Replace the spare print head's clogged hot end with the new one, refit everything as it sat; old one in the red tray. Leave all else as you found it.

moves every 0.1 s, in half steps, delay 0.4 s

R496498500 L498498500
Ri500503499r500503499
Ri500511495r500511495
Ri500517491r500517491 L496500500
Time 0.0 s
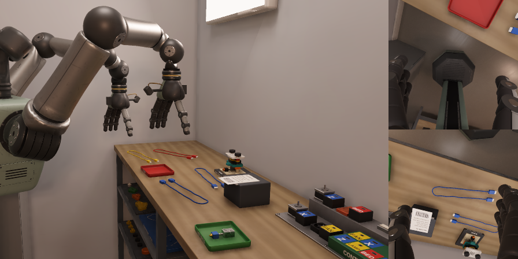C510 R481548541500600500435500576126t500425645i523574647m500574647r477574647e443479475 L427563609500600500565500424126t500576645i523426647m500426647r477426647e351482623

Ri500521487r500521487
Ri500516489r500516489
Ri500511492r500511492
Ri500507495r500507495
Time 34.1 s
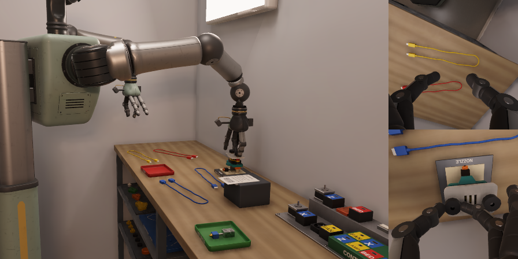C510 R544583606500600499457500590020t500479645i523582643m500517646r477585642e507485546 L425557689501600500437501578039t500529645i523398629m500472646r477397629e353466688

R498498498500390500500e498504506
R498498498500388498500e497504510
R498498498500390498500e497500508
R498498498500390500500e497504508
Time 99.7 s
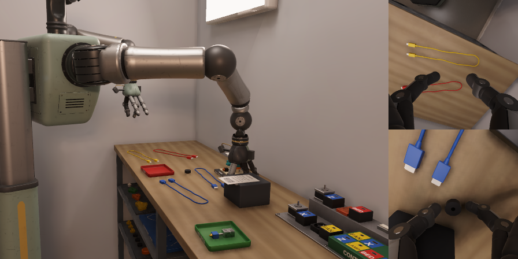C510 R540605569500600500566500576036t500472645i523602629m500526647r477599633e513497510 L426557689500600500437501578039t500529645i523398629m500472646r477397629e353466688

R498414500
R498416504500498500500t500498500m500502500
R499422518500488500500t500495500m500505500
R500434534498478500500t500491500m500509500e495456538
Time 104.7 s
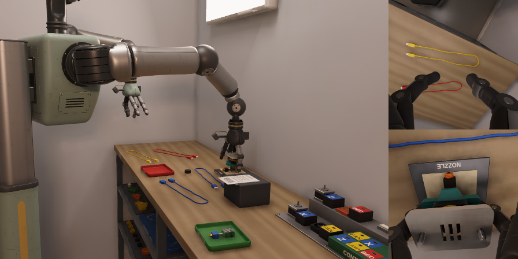C510 R542598614500600500475500597072t500451645i523595635m500542647r477592637e505495555 L425557690501600500437501578039t500529645i523398629m500472646r477397629e353466688

R498478498i500495503r500494503
R498474498i500494503
R498472496i500494503r500495502
R498470496
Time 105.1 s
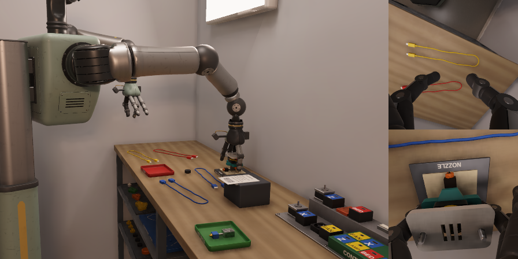C510 R542597614500600500476500597072t500452645i523589640m500542647r477586641e505494555 L425557689501600500437501578039t500529645i523398629m500472646r477397629e353466688

R498468498i500496502r500497501
R498470498i500496502
R498472496
R498472496
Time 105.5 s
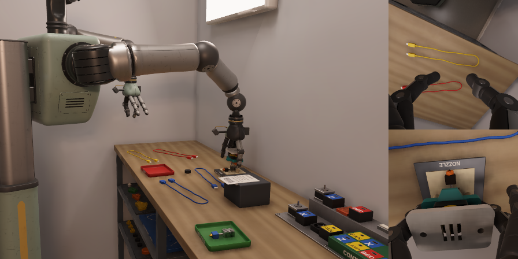C510 R542591614501600500476500597072t500452645i523582643m500542647r477579644e505491554 L425557689501600500437501578039t500529645i523398629m500472646r477397629e353466688

R498472498
R498470498
R498474498
R498480496
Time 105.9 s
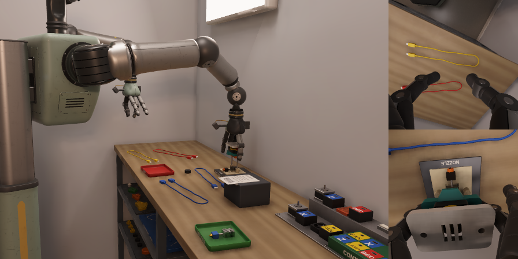C510 R542586613501600500476500597072t500452645i523579645m500542647r477578645e505487553 L425557689501600500437501578039t500529645i523398629m500472646r477397629e353466688

R496490496
R498494496
hold
hold
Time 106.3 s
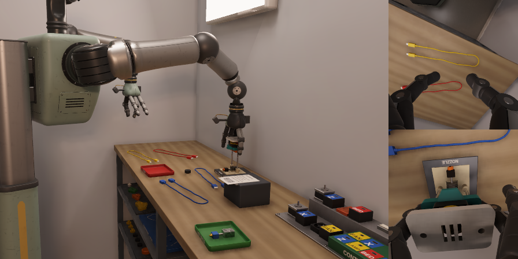C510 R542581614500600500476500597072t500452645i523579645m500542647r477578645e505485552 L425557689501600500437501578039t500529645i523398629m500472646r477397629e353466688

R498490498502500502500
R498480496504500502500
R495470492
R491468485
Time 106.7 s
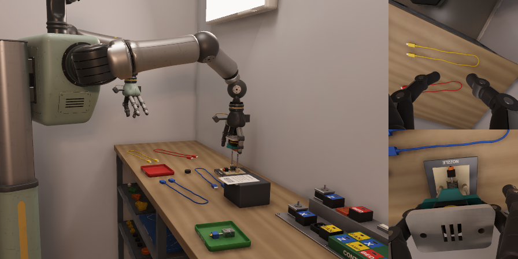C510 R542580613500600500476500597072t500452645i523579645m500542647r477578645e505484552 L425557689501600500437501578039t500529645i523398629m500472646r477397629e353466688

R484476477
R480486467
R473496458
R469498450
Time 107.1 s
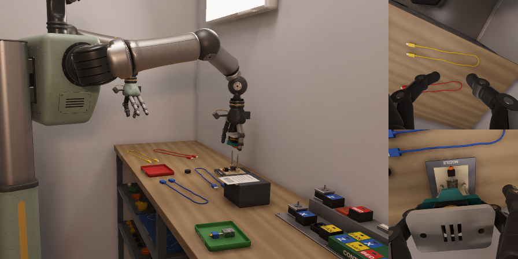C510 R541575612499600501476498597072t500452645i523579645m500542647r477578645e505481549 L425557689501600500437501578039t500529645i523398629m500472646r477397629e353466688

R460498435
R453498425
R449498420
R447498418e504494418
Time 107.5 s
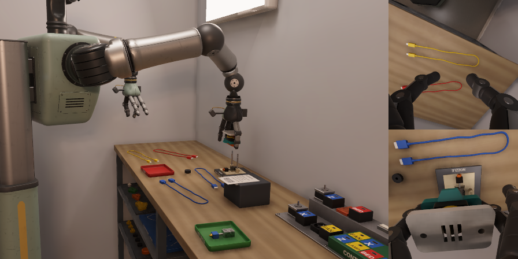C510 R536574604500600501476498597072t500452645i523579645m500542647r477578645e509479538 L425557689501600499437501578039t500529645i523398629m500472646r477397629e353466688

R447498420
R451498426
R460498437
R469498450
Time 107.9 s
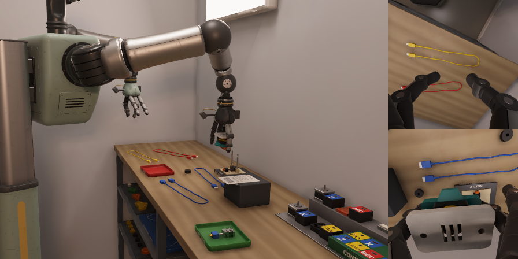C510 R525574588500600502476498597072t500452645i523579645m500542647r477578645e511478518 L425557689501600500437501578039t500529645i523398629m500472646r477397629e353466688

R478498466
R484498477
R491498487
hold
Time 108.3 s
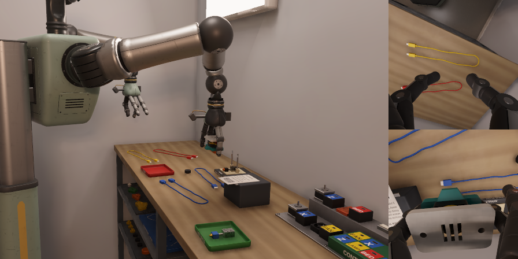C510 R517574574499600502476498597072t500452645i523579645m500542647r477578645e510479504 L425557689501600500437501578039t500529645i523398629m500472646r477397629e353466688

hold
hold
hold
hold
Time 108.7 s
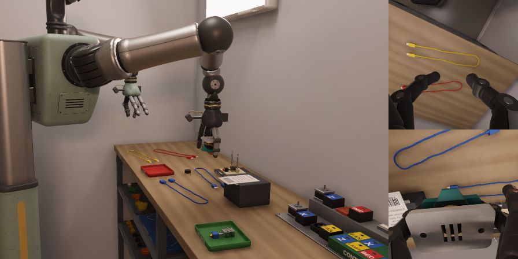C510 R515574571499600502476498597072t500452645i523579645m500542647r477578645e510480500 L426557689500600500437501578039t500529645i523398629m500472646r477397629e353466688

R498498500
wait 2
R498498500
hold
B500499499
B499492491
B496480476
B492467459
B489455444
